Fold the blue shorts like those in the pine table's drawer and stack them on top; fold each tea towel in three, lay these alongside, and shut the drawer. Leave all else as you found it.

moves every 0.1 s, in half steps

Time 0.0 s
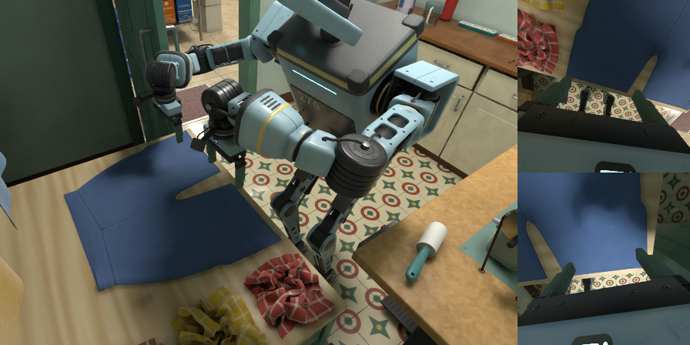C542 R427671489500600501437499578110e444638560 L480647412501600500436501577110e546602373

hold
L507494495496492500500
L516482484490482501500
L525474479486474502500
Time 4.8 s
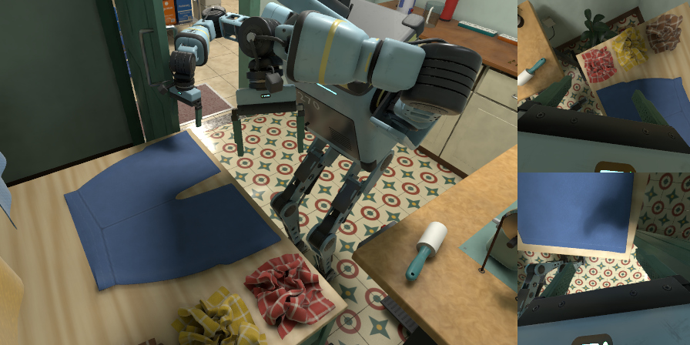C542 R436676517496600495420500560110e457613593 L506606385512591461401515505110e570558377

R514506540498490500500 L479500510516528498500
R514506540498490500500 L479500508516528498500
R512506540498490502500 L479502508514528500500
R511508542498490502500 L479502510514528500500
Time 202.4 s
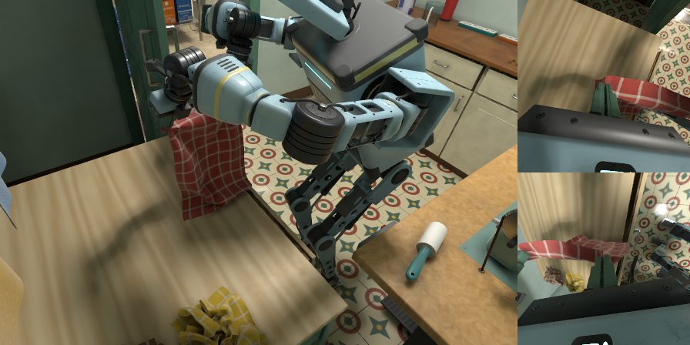C542 R477629473479595476558532575002e462598555 L440628437464589527571507570002e524588381

R486522515504502500500 L486524515498500498500
R486524515 L486524515498500496500
R486524515504500500500 L486524517
R484524516504500498500 L484524514500498498500
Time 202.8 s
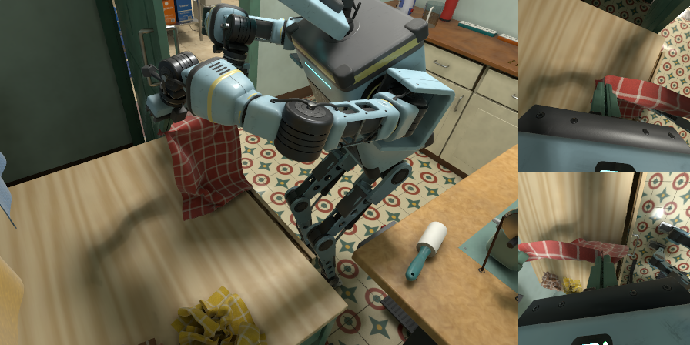C542 R473634477478595479558530576002e462601558 L437634441467591526571506570002e520590385

R484524516 L484524514500500498500
R486524515504502500500 L484524514498500498500
R486524515 L486524517498500498500e483502524
R486524515504500500500 L486522515498498498500
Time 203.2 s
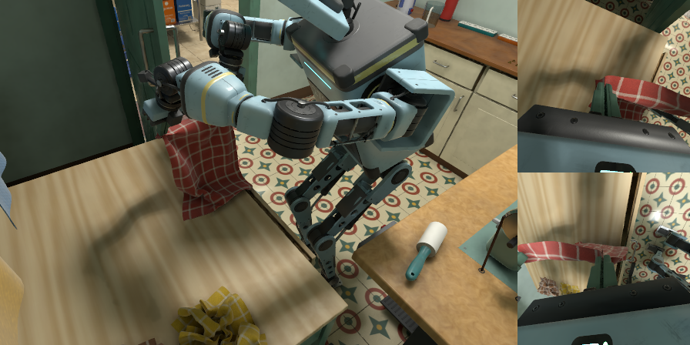C542 R470640480478596482559528576002e462604561 L433640444468591525571505570002e517592390

R486524515504500500500 L486522515498498498500
R484522514 L486524515500500496500
R484524514504502500500 L484524514500500496500
R486524517 L484524514
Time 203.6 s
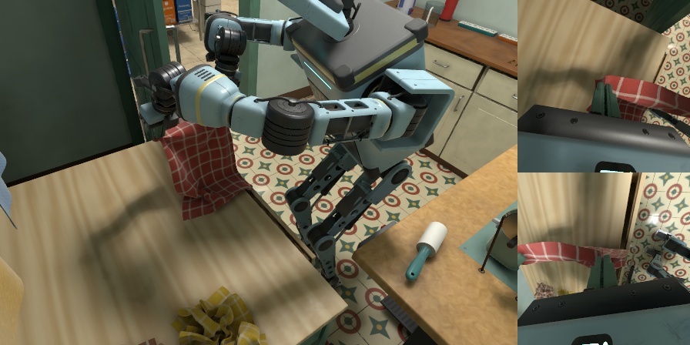C542 R467645483478596485559526576002e462607564 L430644447471592525571504570002e514595395

R486522515504500498500 L486522515498500498500
R491514509 L493514509
hold
hold
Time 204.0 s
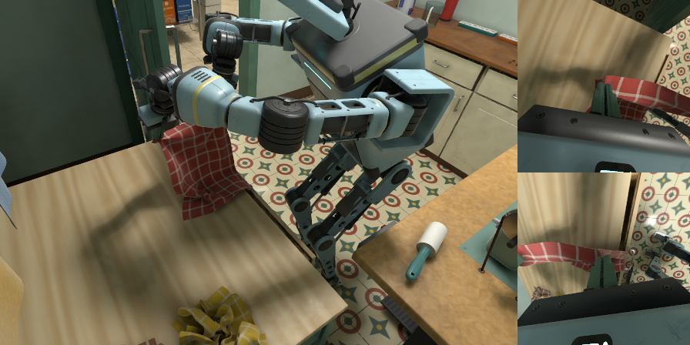C542 R465647485479597486559524577002e463609566 L429647448471593524571504570002e512597398

hold
hold
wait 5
R495490509500500502500 L493490509500500502500
R490480517e504484519 L488482517502500504500
